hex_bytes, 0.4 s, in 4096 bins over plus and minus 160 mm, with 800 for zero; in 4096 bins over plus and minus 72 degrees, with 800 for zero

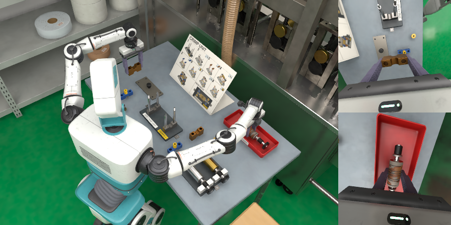R 455 1396 1016, 12 99 9, 79 -15 59, 43. L -195 1204 1321, 0 100 0, -80 0 -60, 84. Base. Camera 1422, 0 77 64, 100 0 0

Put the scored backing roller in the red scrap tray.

7FC7FF8208028048008EA8008008008008008006CE800800800
